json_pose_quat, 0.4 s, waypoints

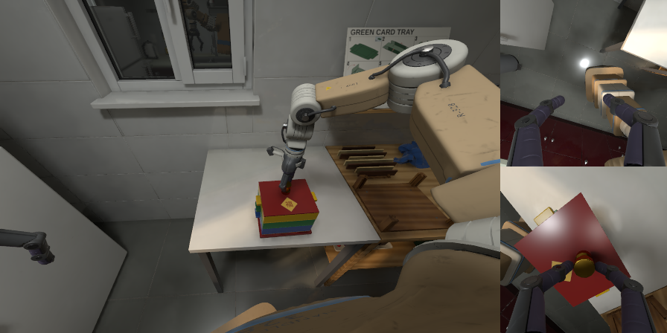R 413 -340 995, 0 0 -100, 54 -84 0, 32, tips 0 -24 146, 0 24 147. L 341 264 1166, 0 0 -100, 0 -100 0, 59, tips 0 38 146, 0 -38 146. Base. Head -26 43. Camera 92 -37 1479, 66 -32 -68, -44 -90 0
{"right": {"position": [0.413, -0.340, 0.995], "rotation": [0.000, 0.960, 0.281, 0.002], "gripper": 0.032, "thumb": [0.000, -0.024, 0.146], "index": [0.000, 0.024, 0.147]}, "left": {"position": [0.341, 0.264, 1.166], "rotation": [0.001, -1.000, 0.000, 0.001], "gripper": 0.059, "thumb": [0.000, 0.038, 0.146], "index": [0.000, -0.038, 0.146]}, "base": [0.000, 0.000, 0.000], "head": [-0.450, 0.750]}

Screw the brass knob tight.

{"right": {"position": [0.413, -0.341, 0.996], "rotation": [0.000, 0.960, 0.279, 0.001], "gripper": 0.011, "thumb": [0.000, 0.009, 0.129], "index": [0.000, -0.022, 0.120]}, "left": {"gripper": 0.060, "thumb": [0.000, 0.039, 0.146], "index": [0.000, -0.038, 0.147]}}
